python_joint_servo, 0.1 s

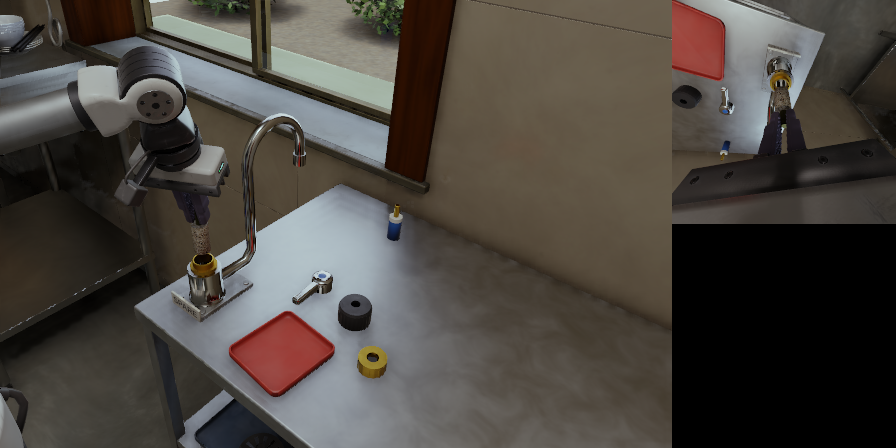R joints -97 101 66 120 84 97 119, 605 254 168, 25 18 -95, -57 82 1, 9. Torso joints 532. Base. Camera 306 -305 584, 60 56 -57, 71 -70 5
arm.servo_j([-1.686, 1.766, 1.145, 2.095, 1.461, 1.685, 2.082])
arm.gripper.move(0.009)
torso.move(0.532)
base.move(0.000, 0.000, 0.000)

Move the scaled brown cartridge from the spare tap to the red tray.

arm.servo_j([-1.676, 1.770, 1.135, 2.112, 1.449, 1.686, 2.079])
arm.gripper.move(0.000)
